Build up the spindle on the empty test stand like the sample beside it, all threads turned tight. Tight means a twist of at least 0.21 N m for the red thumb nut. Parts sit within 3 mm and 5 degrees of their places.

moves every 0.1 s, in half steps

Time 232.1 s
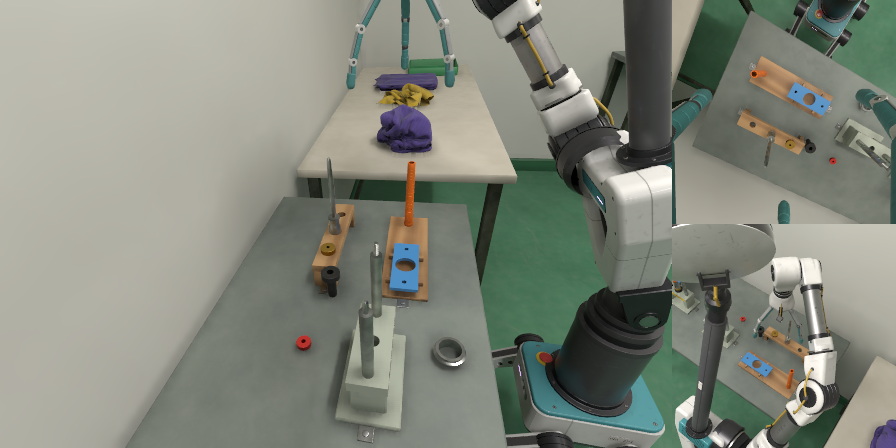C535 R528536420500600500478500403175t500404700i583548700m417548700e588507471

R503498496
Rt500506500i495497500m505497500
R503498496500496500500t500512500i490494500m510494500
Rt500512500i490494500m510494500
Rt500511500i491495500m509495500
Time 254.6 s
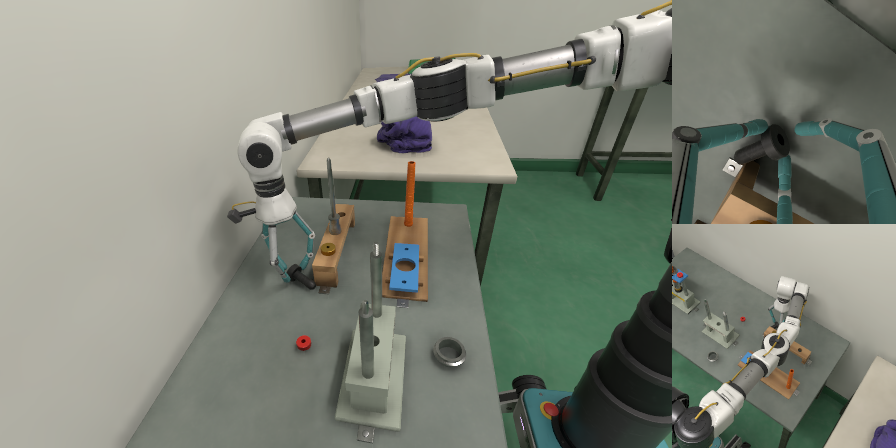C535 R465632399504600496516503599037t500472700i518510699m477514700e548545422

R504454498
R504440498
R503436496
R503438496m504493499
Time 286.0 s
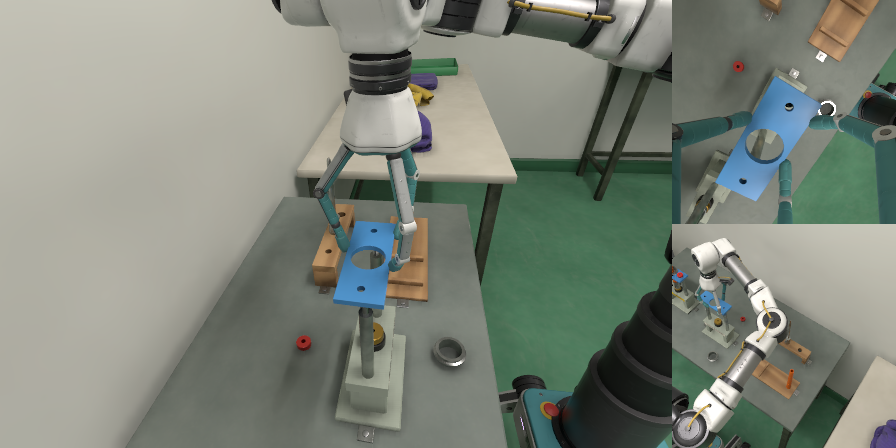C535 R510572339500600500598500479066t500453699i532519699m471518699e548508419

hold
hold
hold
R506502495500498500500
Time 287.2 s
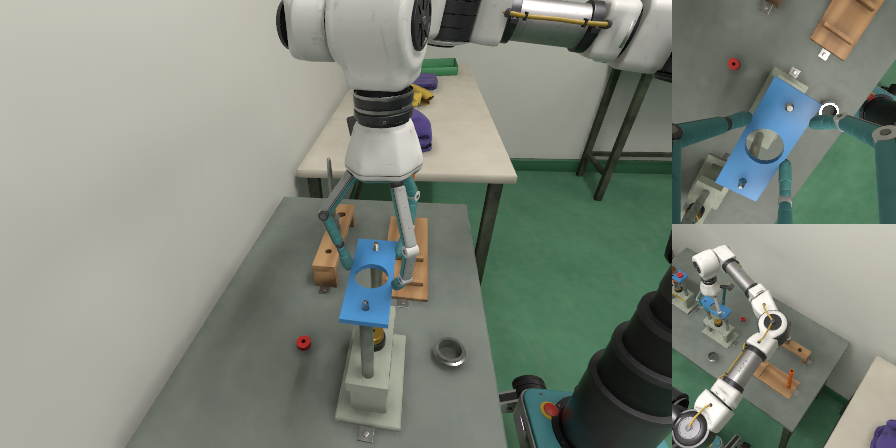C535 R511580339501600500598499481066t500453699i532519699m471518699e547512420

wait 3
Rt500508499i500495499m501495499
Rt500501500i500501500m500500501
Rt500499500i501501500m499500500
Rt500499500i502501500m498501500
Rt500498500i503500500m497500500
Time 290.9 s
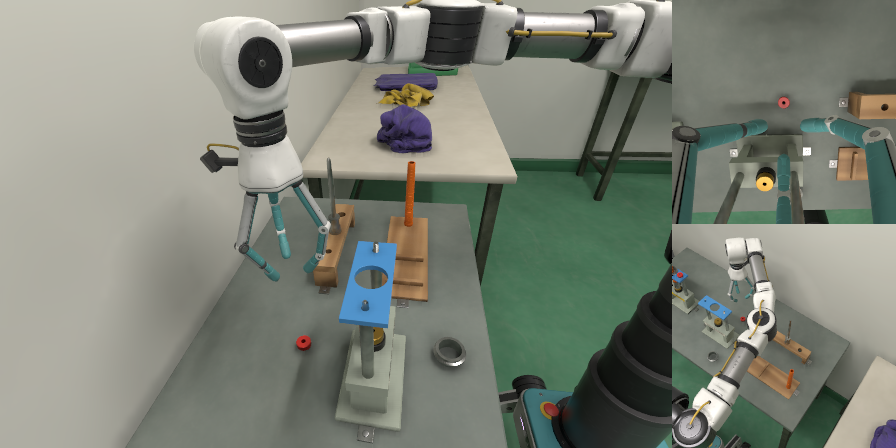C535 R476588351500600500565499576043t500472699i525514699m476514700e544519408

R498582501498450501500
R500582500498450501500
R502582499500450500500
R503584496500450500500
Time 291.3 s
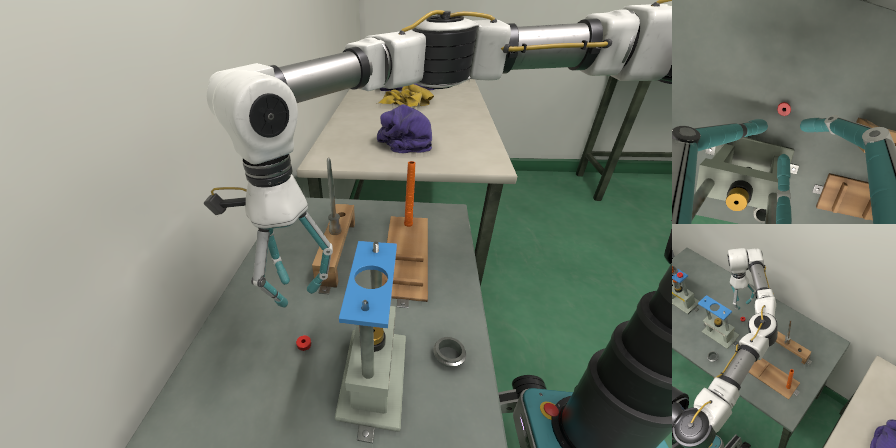C535 R476602351500600500542500591043t500472699i525514699m476514700e544526409

R503582496501450502500
R503584496500454500500
R504590498500466500500
R504598498500480500500
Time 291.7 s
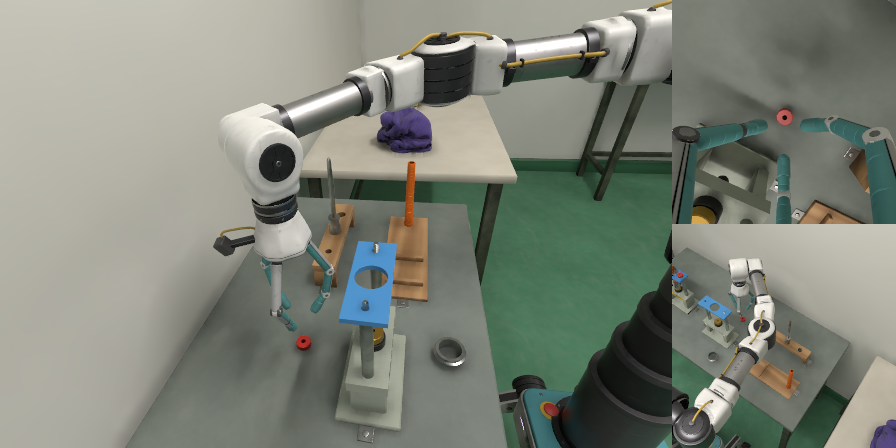C535 R476616351501600500520500598043t500472699i525514699m476514700e544533408

R504590498
R502572499
R502544499
hold
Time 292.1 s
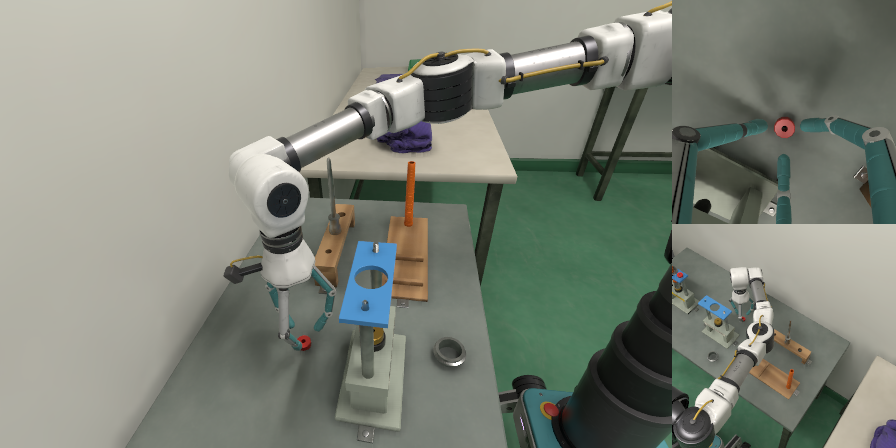C535 R476627351501600500517500598043t500472699i525514699m476514700e544540407

hold
hold
hold
R501512497
R501526497
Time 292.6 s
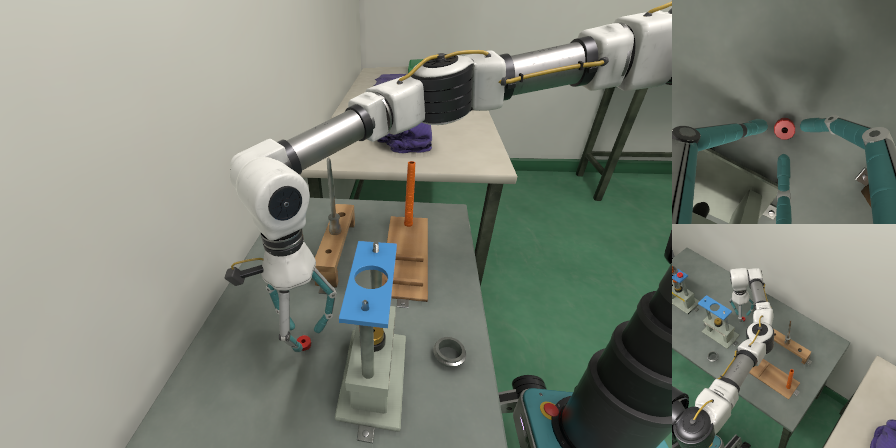C535 R476628351500600500517500598043t500472699i525514699m476514700e544541407

R501538497
R501538497
R503528496
hold
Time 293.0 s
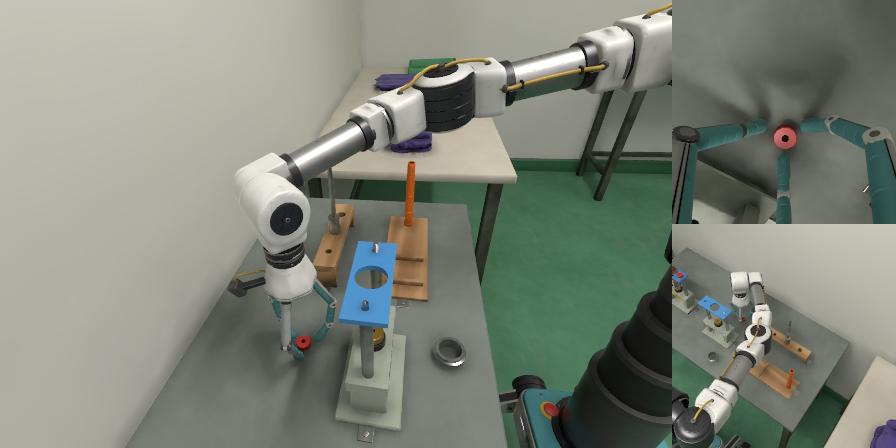C535 R476634351500600500517500598043t500472699i525514699m476514700e545544405

R502502499
hold
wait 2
Rt500502500i498499500m503499500
Rt500505500i496498500m505498500
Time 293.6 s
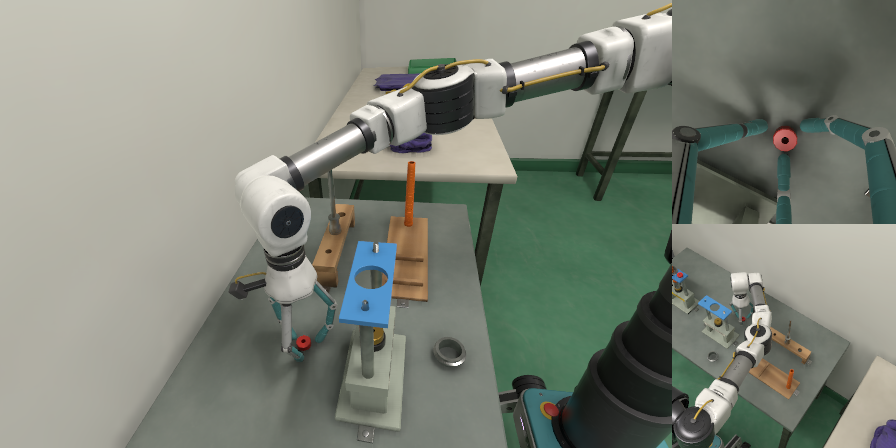C535 R476635351500600500517500598041t500473699i524513699m477513700e545545405

Rm505497500
Rt500505500i496498500m504497500
Rt500505500i496498500m504497500
Ri496498500m505497500
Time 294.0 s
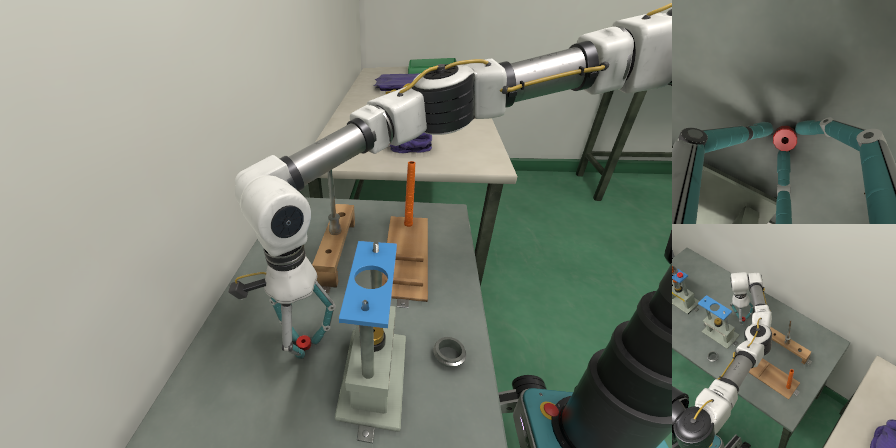C535 R476635351500600500517500598028t500480699i518511699m483510700e545545405

Rt500504500i496498500m505498500
Rt500504500i496498500m505497500
Rt500501500i500501500m501500500
Rt500503498i495497498m506496497
Rt500507497i489494496m511493495
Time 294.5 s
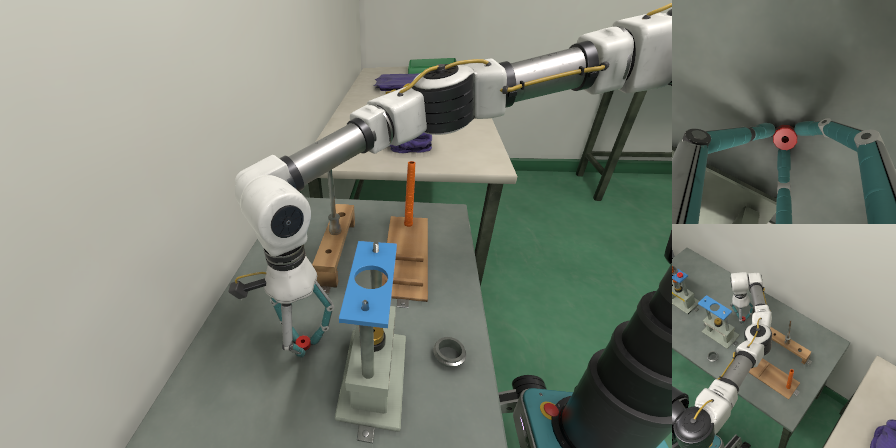C535 R476635351500600500517500598025t500482699i518510700m485509700e545545405

Rt500511497i485491495m515491494
R504496498m514492495
R504480498500496500500t500510497i486493495
R502460499500490500500
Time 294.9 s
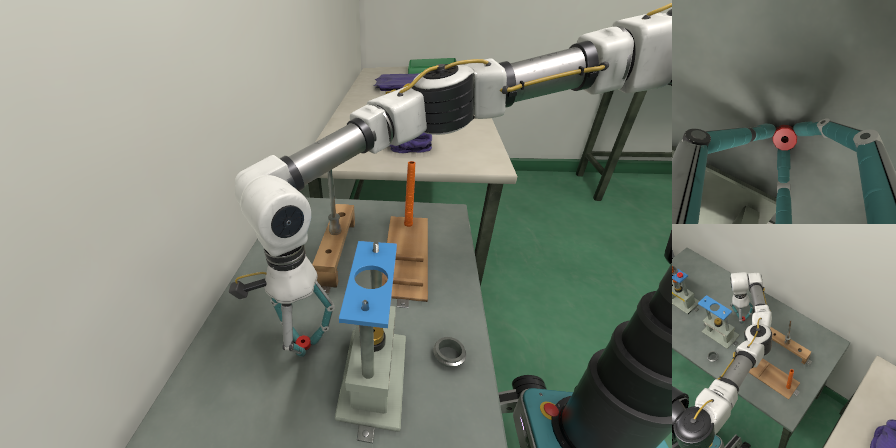C535 R476634351500600500517500599022t500483699i516509699m486508699e545544405

R502432499501478502500
R501412497501468502500
R503398496500458500500
R504390498500454500500
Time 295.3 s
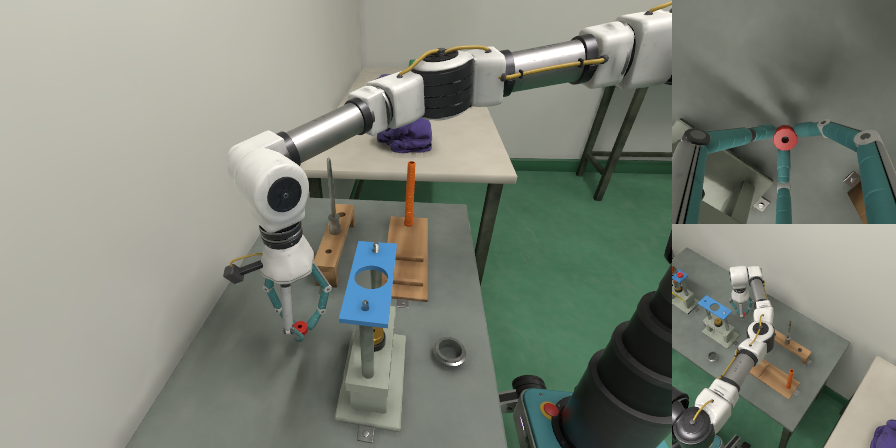C535 R476622351500600500502500600022t500483699i516510699m486508699e544538408

R506390499500452500500
R508390498500452500500
R514390497502452499500
R519390497502452499500
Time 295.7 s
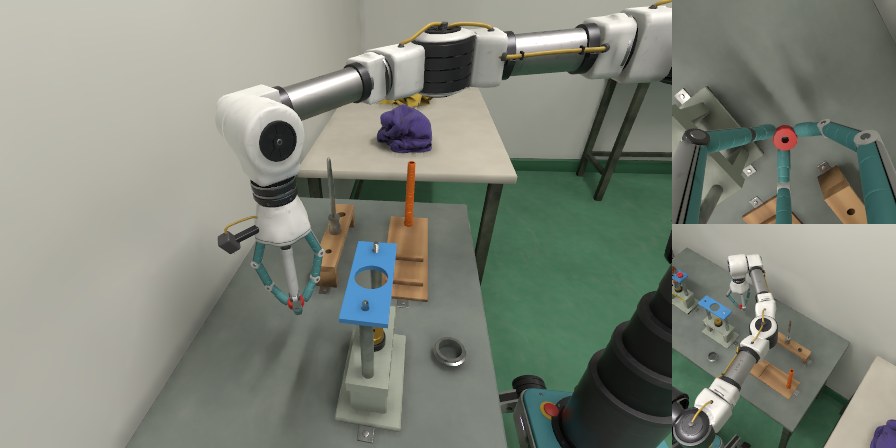C535 R476605351500600500476500597022t500483699i516510699m486508699e544529410

R527392495502452499500
R534394496499452498500
R543398496499452498500
R551402494500452500500
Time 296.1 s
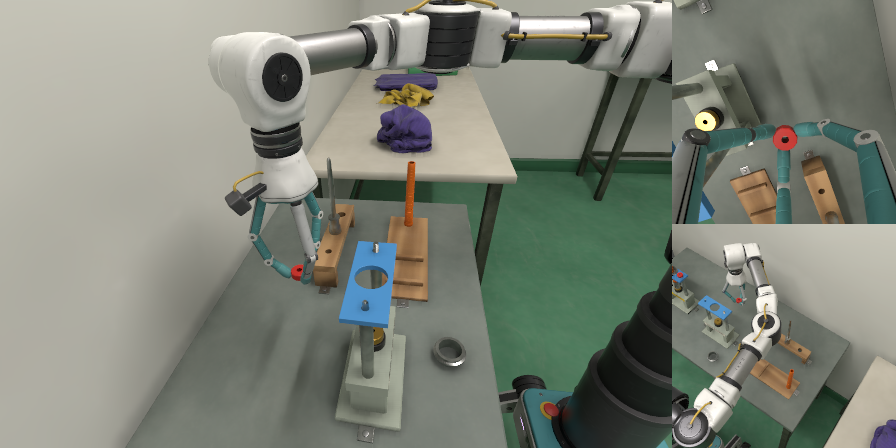C535 R481588350500600500451500587022t500483699i516510699m486508699e545520413

R560406494500452500500
R567410494502452499500
R573418493502452499500i487491495m515493495
R579424492502452499500
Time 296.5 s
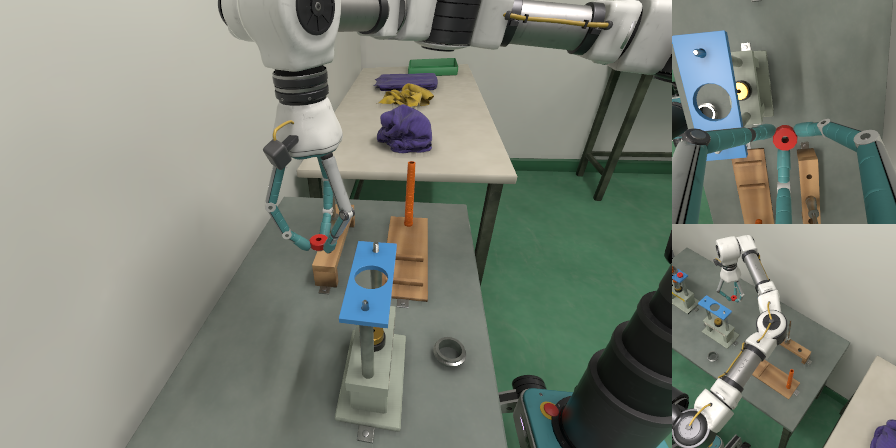C535 R491574350499600500429500571022t500483699i516510699m486508699e547513419

R586432491501452497500
R588440490499454498500
R581470491499456498500i486493495m514492495
R566500493500460500500
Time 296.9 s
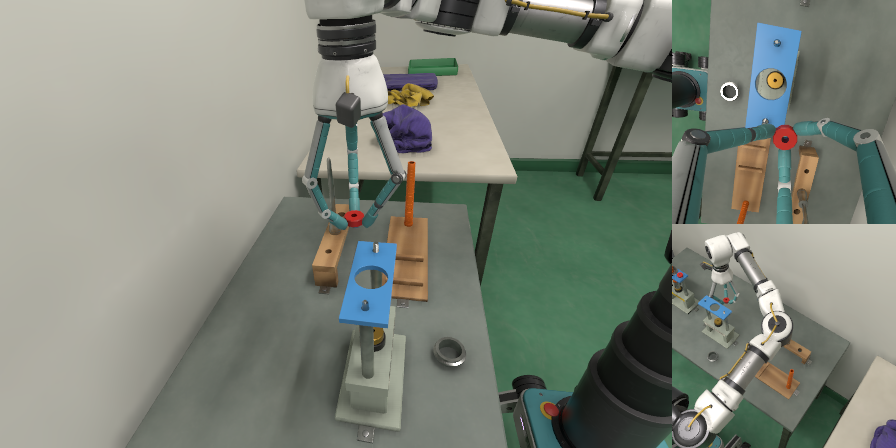C535 R504565349499600500414500550022t500483699i517509699m486509699e549508424

R545528495502470499500
R523540497501480497500
R510532497
hold
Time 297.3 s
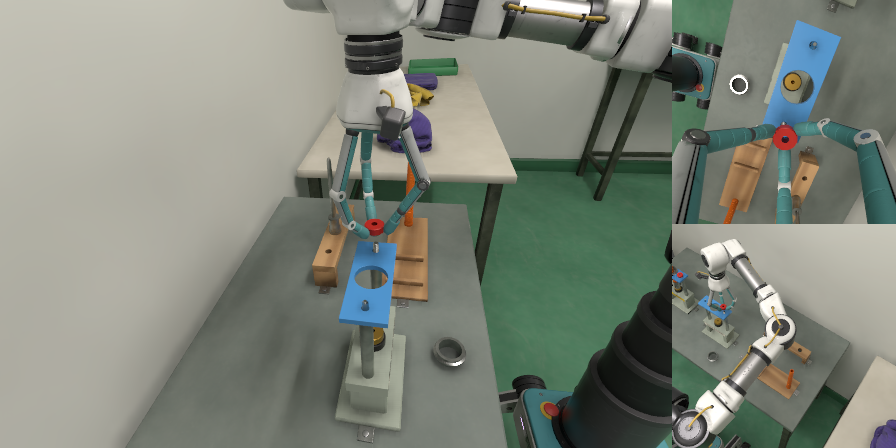C535 R509570348500600500407500538022t500483699i517509699m486509699e549511427

hold
Ri485493495m513491495
hold
hold
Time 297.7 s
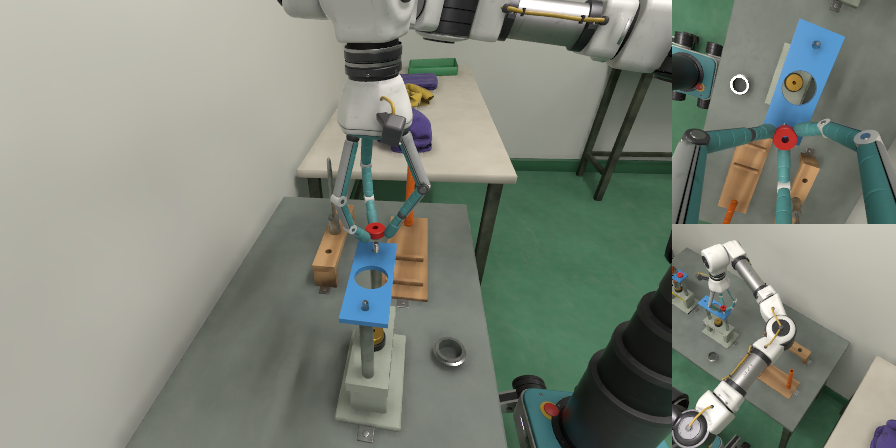C535 R510571348501600500407501537022t500483699i516510699m486508699e549512427

R504506498
R504512498
R504516498
R502516499
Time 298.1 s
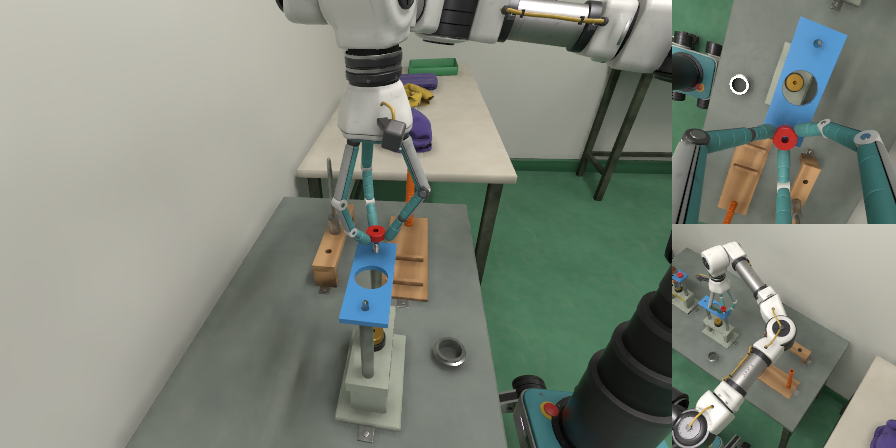C535 R510572348501600500407501537022t500483699i516510699m486508699e549513427

R502514499m514493495
R504512498
hold
hold
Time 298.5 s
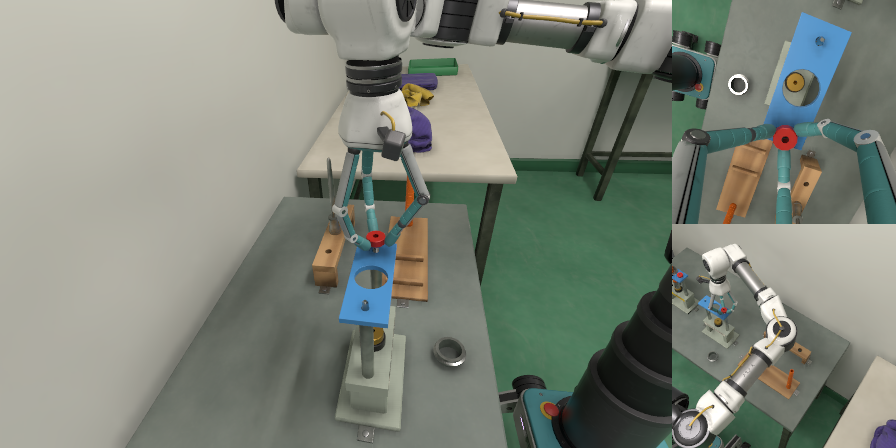C535 R510575349501600500407501537022t500483699i516510699m486508699e549514427

R501500497
hold
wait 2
R503502496
R502506495
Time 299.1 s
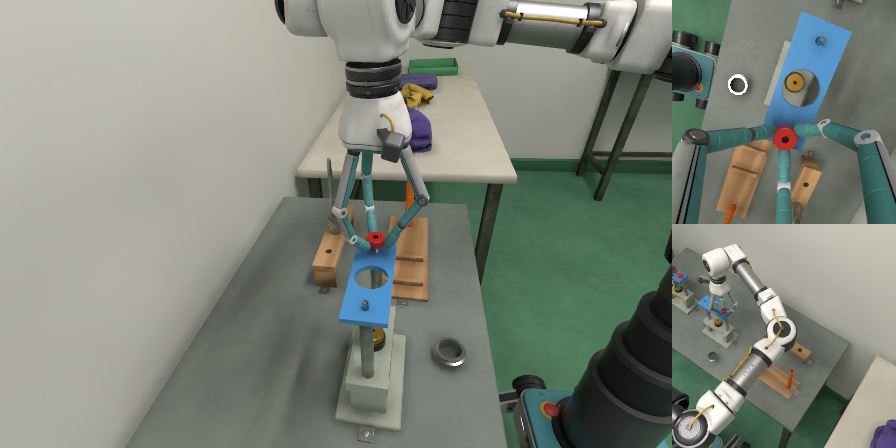C535 R510575349501600500407501537022t500483699i516510699m486508699e549514427

R502506495
R502504495501506502500
R503502496501542502500
R503502496501584502500
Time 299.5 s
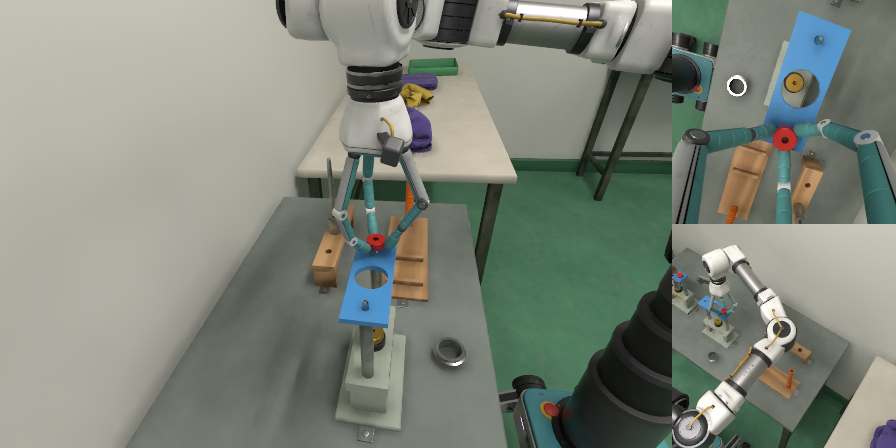C535 R510576348500600500409500542022t500483698i516510699m486509699e548514427

R501502497500618500500e503492505
R501502497500632500500
R501502497500638500500
R501500497500640500500
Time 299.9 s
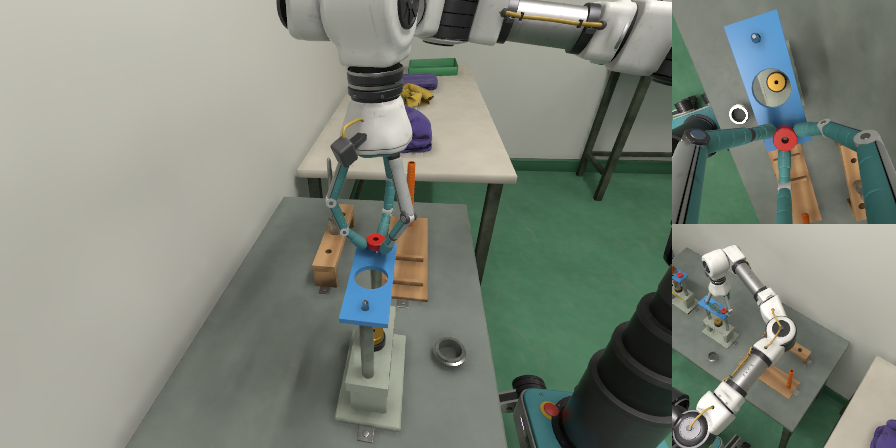C535 R510576348500600500455500589022t500483698i516509699m486509699e549513427

R501500497500642500500
R501500497500642500500t500508498
R501502497500642500500
R502502499500642500500
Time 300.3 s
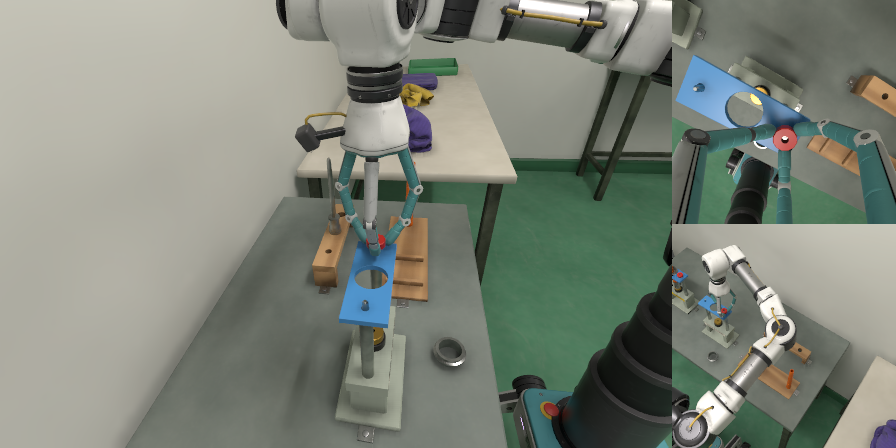C535 R510576348500600500530500595022t500483699i516509699m486509699e549511427

R502502499500642500500
R502502499500642500500
R502502499500640500500
R502502499502640499500
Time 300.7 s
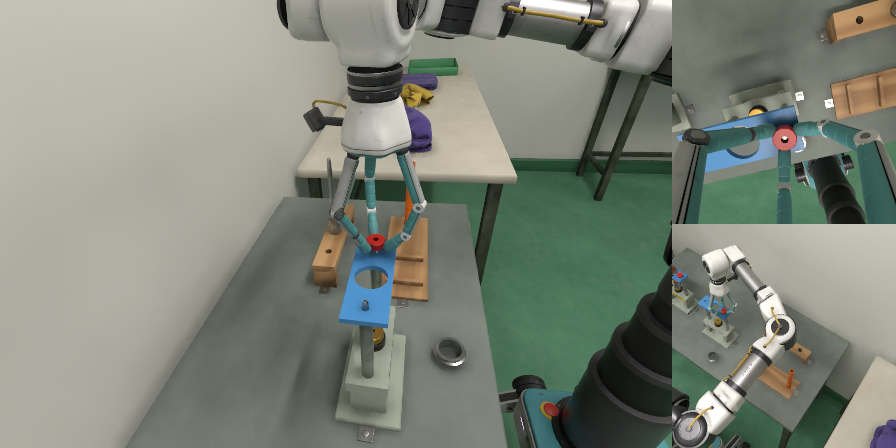C535 R510576348500600499588500547022t500483699i517509699m486508699e549510427

R502502499502642499500
R502502499502642499500
R502502499500642500500e504480500
R504502500500642500500
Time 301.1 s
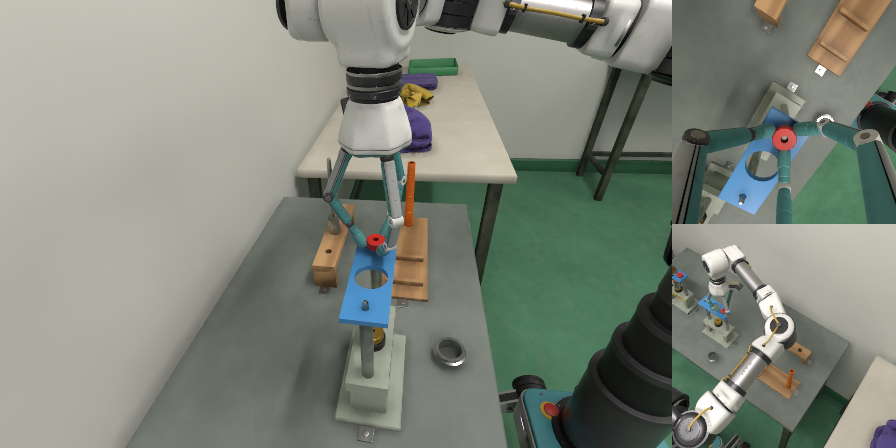C535 R509576348500600500596500472022t500482699i517509699m486508699e550507427

R504502500500642500500
R504502500500640500500
R504502500500640500500t500510497i486495495m513492495
R504502498500640500500
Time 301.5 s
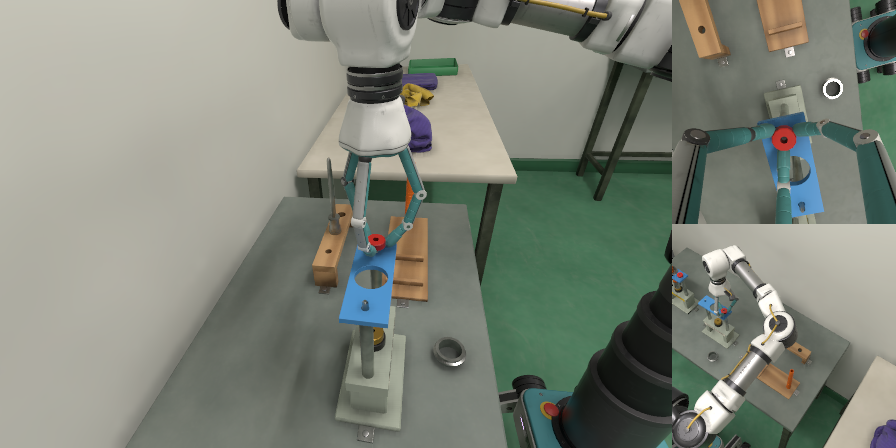C535 R509576348500600500550500413022t500482699i516509699m485508699e551504427

R504502498500642500500
R504502498499634498500
R504500498499598498500
R504500498499556498500
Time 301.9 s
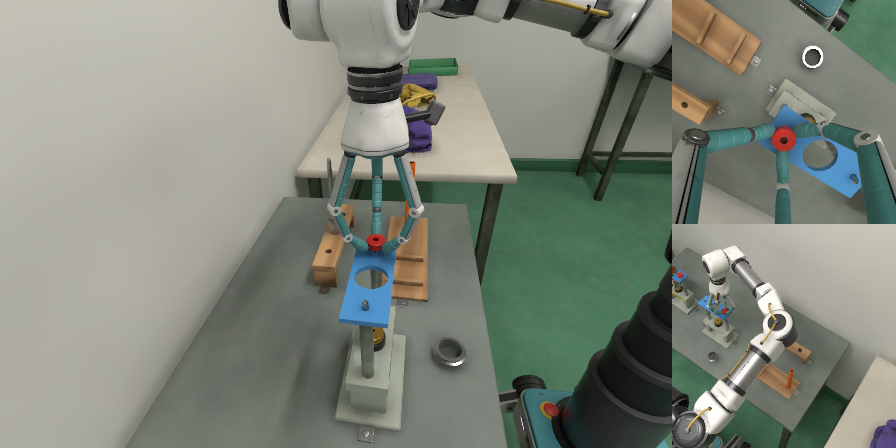C535 R509576348500600500481500402022t500482699i515509698m485507699e551501427

R504500498502524499500i488493496m515493495
hold
hold
hold
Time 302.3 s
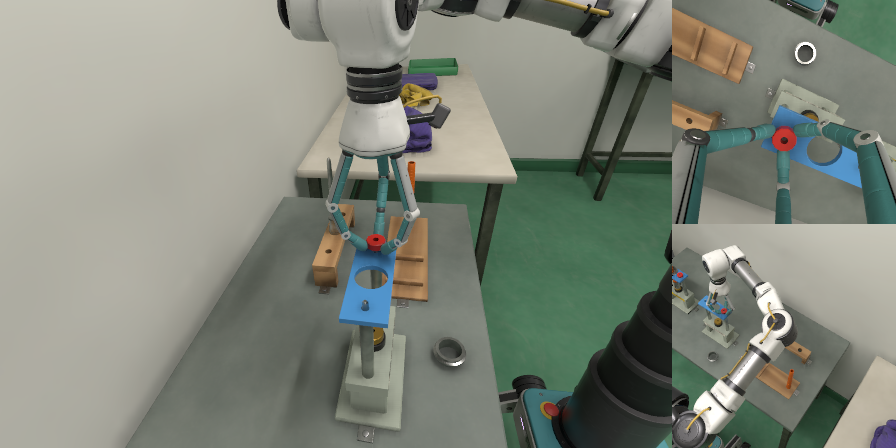C535 R509576348500600500470500405022t500483699i515509698m485508699e551501427

hold
Rt500505499i494496498m508496498
R505502497500494500500t500499500i499500500m500499500
R505502497500464500500i501500500m499500500
R503500496500426500500t500498500i501501500m499501500
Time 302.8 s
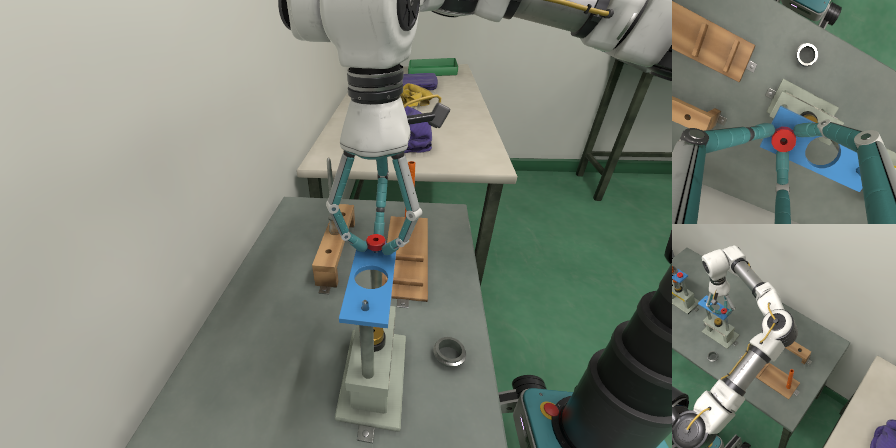C535 R510576348500600500479500402026t500481699i516510699m482508700e551501427

R503500496500390500500t500498500i502501500m499501500
R501498497500368500500t500497500i503501500m499502500
R504498498500356500500t500497500m498502500
R502496499500352500500i502501500m497502499
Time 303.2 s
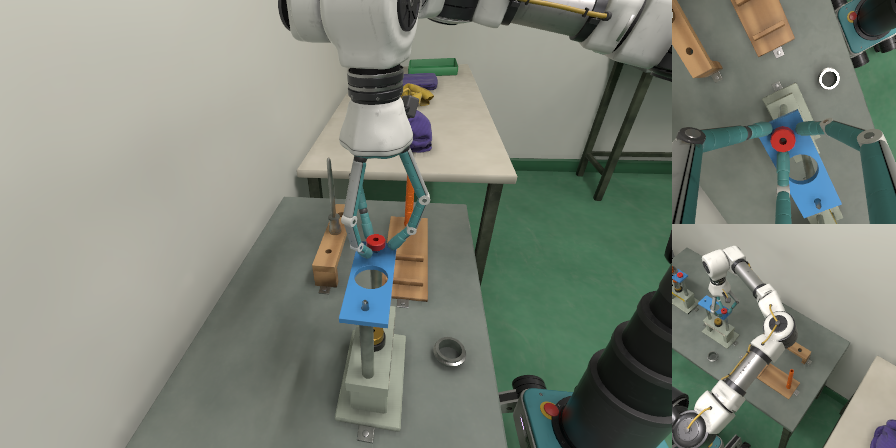C535 R510576348500600500548500412032t500477699i519511699m480510700e551504427

R502498499502350499500i502501500m498502499
R501498497502350499500m499502500
R501498497500348500500t500499501i501500501
R503498496500348500500i501500501
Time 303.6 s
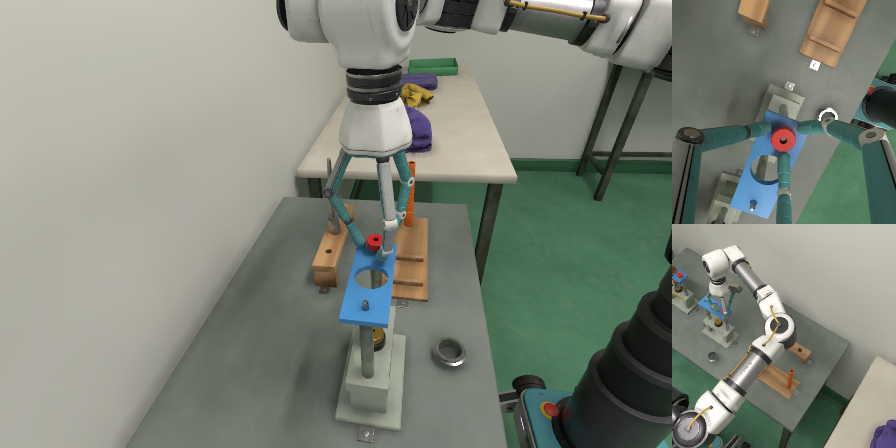C535 R510576348500600500597500476035t500476700i521512699m479512699e550507427

R502498499500348500500t500499500
R501496497500348500500e497510499
R503498496500348500500
R503498496500348500500
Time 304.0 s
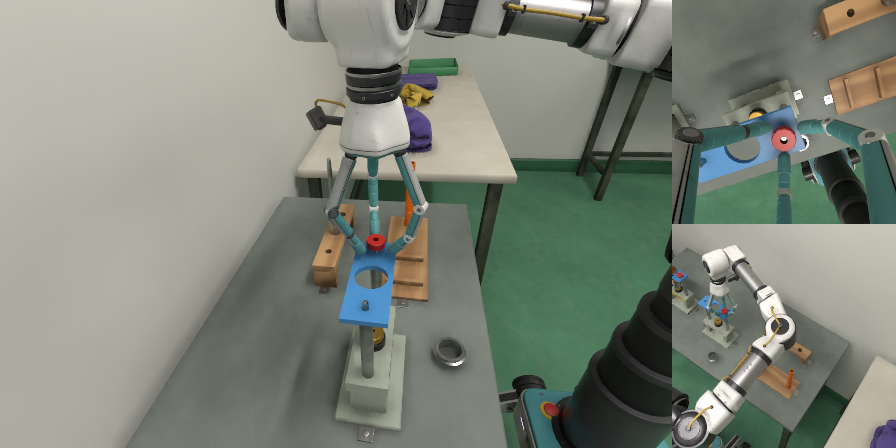C535 R510576348500600500583500556036t500476699i521512700m479512699e549509427

R504498498500348500500
R502496499500348500500
R501498497500348500500
R501498497500348500500
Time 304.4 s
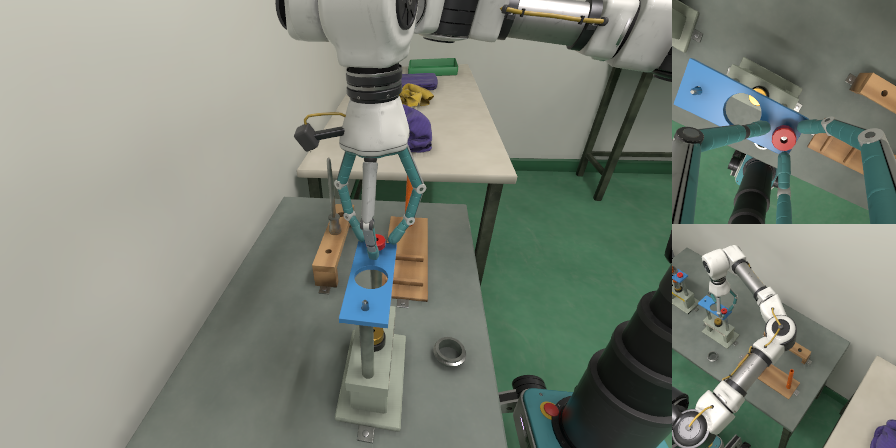C535 R510576348500600500513500599036t500476699i521512700m479512699e549511427

R503498496500348500500
R504498498500348500500
R503496496500348500500
R501496497500350500500
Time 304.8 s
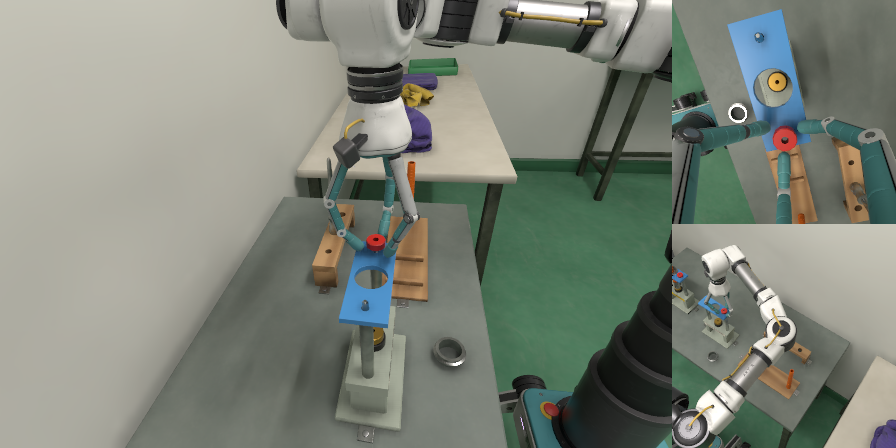C535 R510576348500600500435500576036t500476699i521512700m479512699e549513427

R501498497500350500500
R502498499500348500500
R504498498500348500500
R504496498500348500500
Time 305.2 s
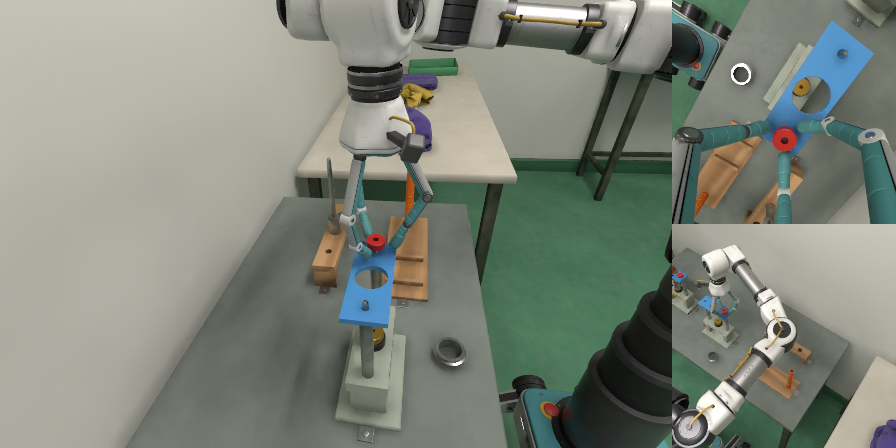C535 R510576348500600500400500503036t500476699i521512700m479512699e548515427

R503498496500348500500
R501498497500356500500
R501498497500394500500
hold
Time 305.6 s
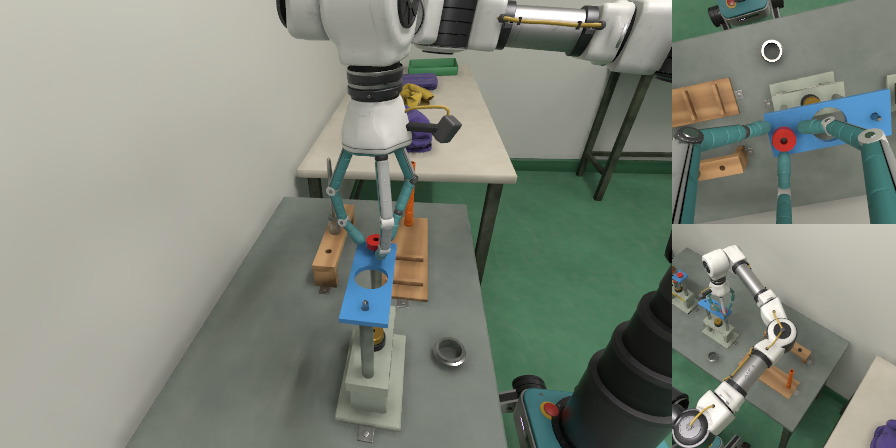C535 R510576348500600499422500437036t500476699i521512700m479512699e548517427

hold
hold
hold
hold
Rt500504500i495497500m504497500
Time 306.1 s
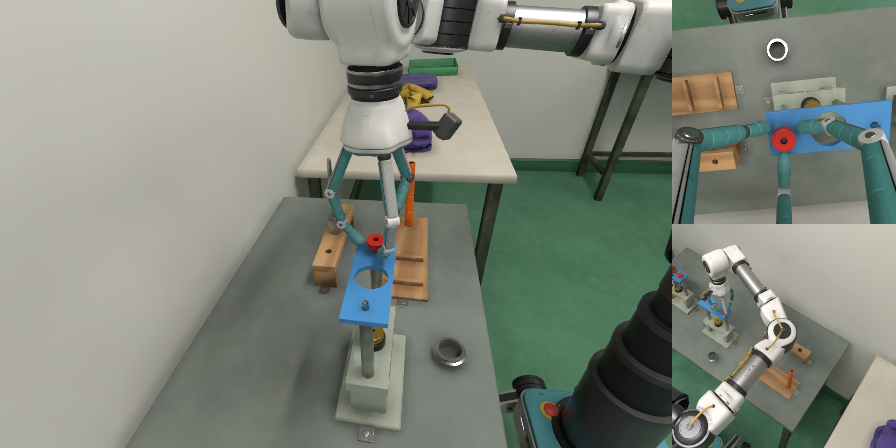C535 R510576348500600500426500432036t500476699i521512700m479512699e548517427

hold
Rt500504500i495497500m504497500
Rt500504500i495497500m504498500
Rt500504500i495497500m505498500
R503498496500510500500t500504501i499500500m501500500
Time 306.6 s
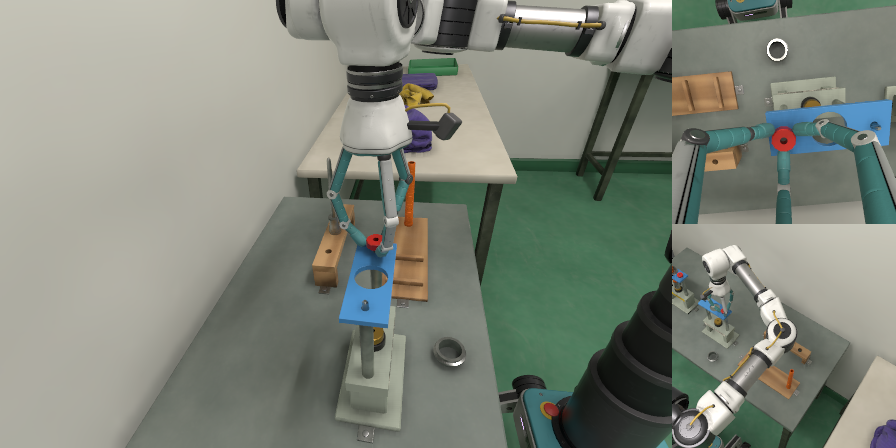C535 R510576348500600500426500432025t500481699i516509700m483510700e548517427

R502498499500548500500t500502499i495497498m505498498e502494504
R501500497500590500500t500506498i489494496m510494496
R501500497500624500500t500510496i484491494m515490494
R503498496500640500500i483492494
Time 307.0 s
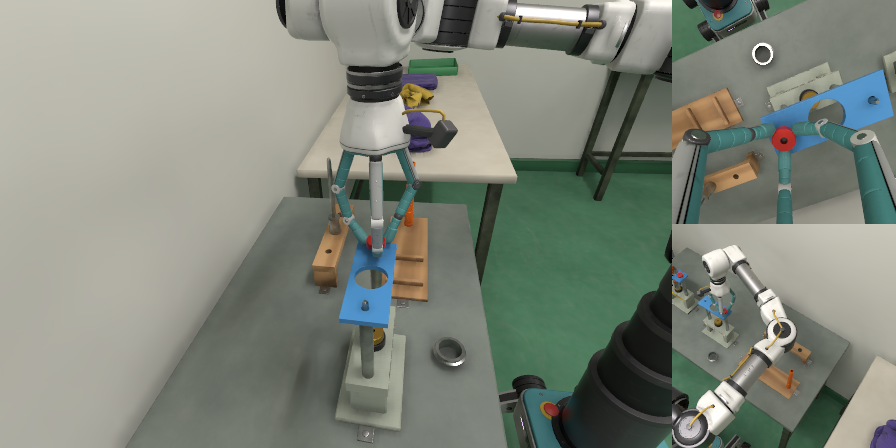C535 R509576348500600500406500465023t500482699i515508700m485510699e548516427

R504498498500646500500i484493494
R504498498500648500500
R504498498500648500500i484493494m513490495
R504498498500648500500
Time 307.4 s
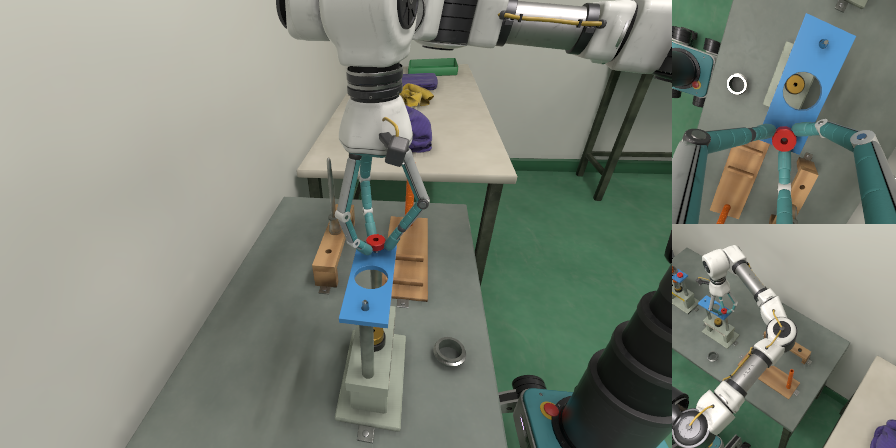C535 R509576348500600500410500543022t500483699i515508700m485510699e549515427

R504498498500650500500e502484499
R504498498500650500500
R504498498500650500500
R504498498500648500500
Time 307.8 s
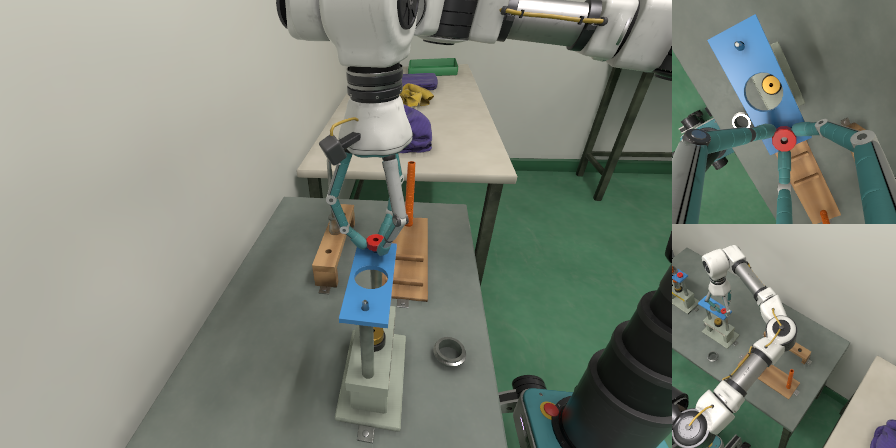C535 R509576348500600500470500595022t500483699i515508700m485510699e549512428

R504498498500648500500
R504498498500648500500i483494494m512490495
R504498498500650500500
R504498498500650500500
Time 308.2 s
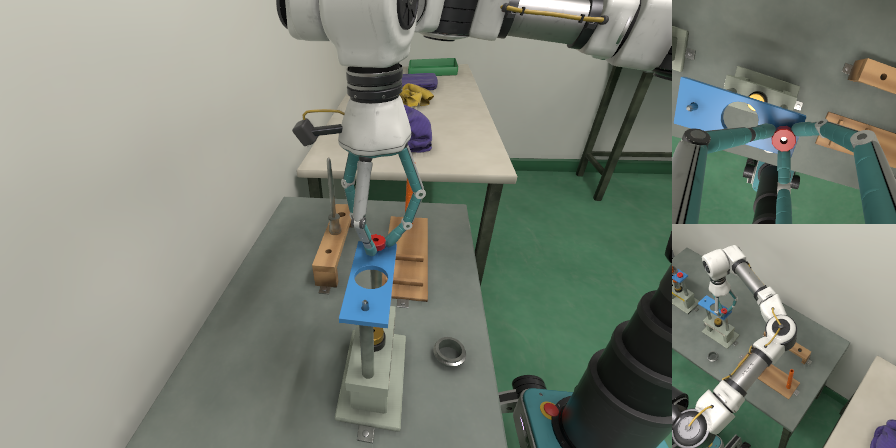C535 R509576348500600500549500587022t500482699i515508700m484509699e549511428

R504498495500650500500
R504498495500648500500
R504498495500648500500
R503498496500648500500e504484498
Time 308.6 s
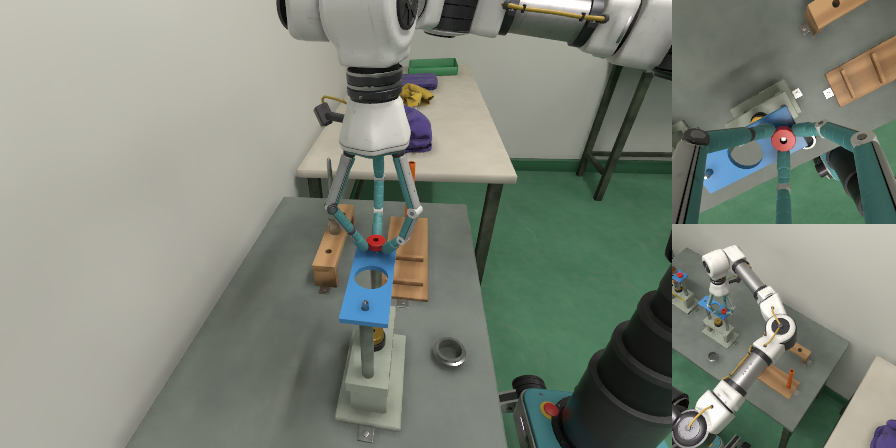C535 R509576348500600500597500523022t500482699i515508700m484508699e550509427

R503498496500650500500
R503498496500650500500
R503498496500650500500
R503498496500648500500
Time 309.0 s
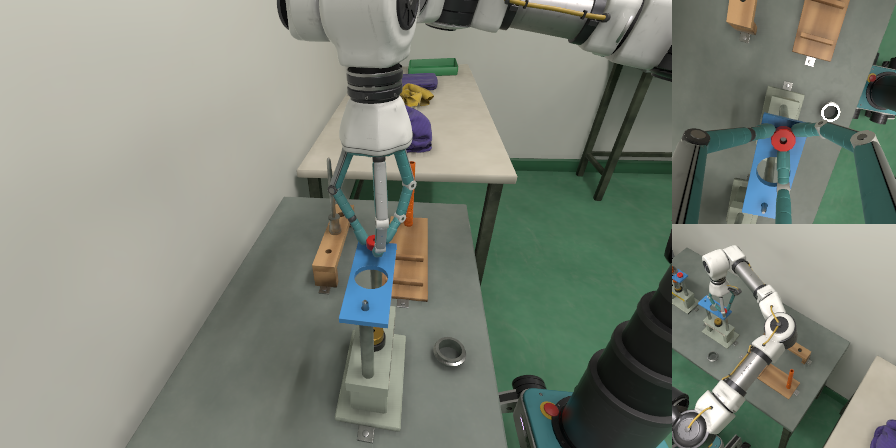C535 R510576348500600500583500445022t500482699i514508699m484508699e550506427

R503498496500648500500
R503498496500648500500
R501498497500650500500
R501498497500642500500e507476501
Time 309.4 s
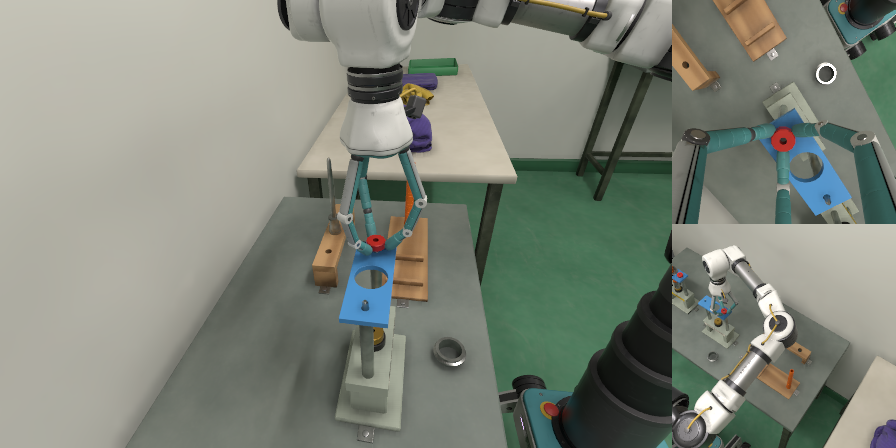C535 R510576348500600500517500401022t500482699i514508699m484508699e551504427

R501498497500604500500
R501498497500560500500
Rt500510497i485493495m514492496
hold
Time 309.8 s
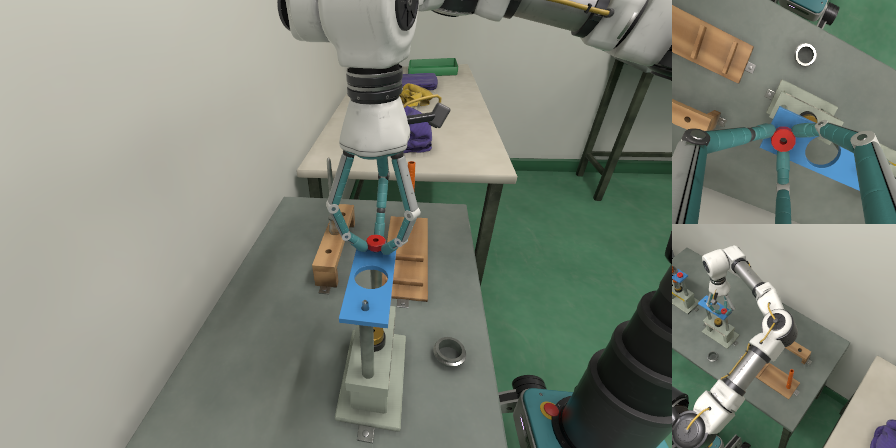C535 R510576348500600500472500404022t500482699i514508699m484508699e551501427

hold
hold
Rt500505499i492497498m507496498
R502498499500492500500t500501500i499500500m499500500
R502498499500458500500t500499500i501500500
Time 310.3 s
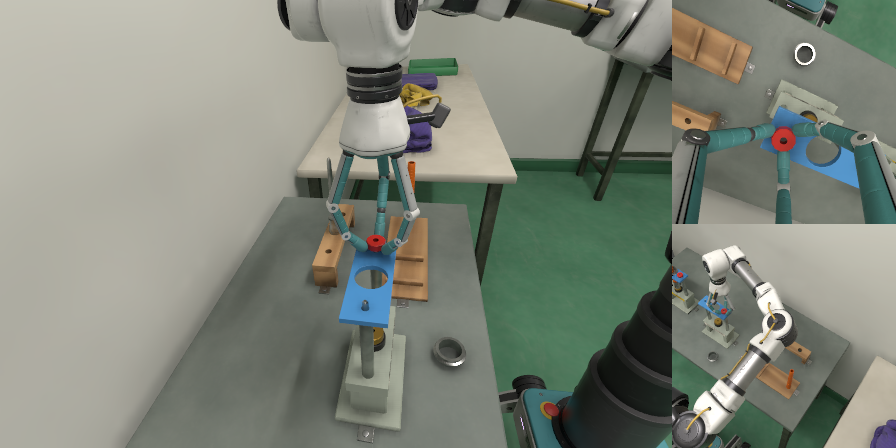C535 R510576348500600500472500404024t500482699i515509700m483509700e551501427

R503498496500420500500t500498500i501501500m498501500
R503498496501384502500t500498500i502501500
R501498497501364502500t500497500m498502500
R504498498501354502500t500495500i505502500m497502500
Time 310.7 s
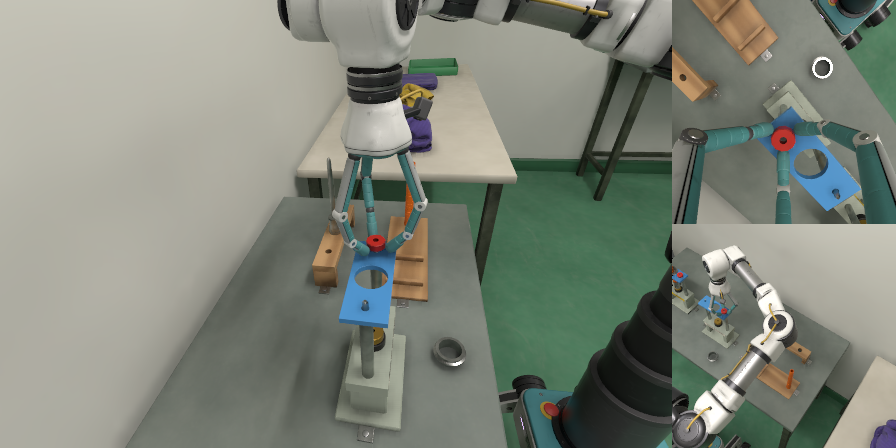C535 R510576348500600500524500403029t500479699i517510700m481510700e551503427

R502498499500350500500t500497500
R502500499502350499500i503502499
R501498497502350499500
R503498496500348500500
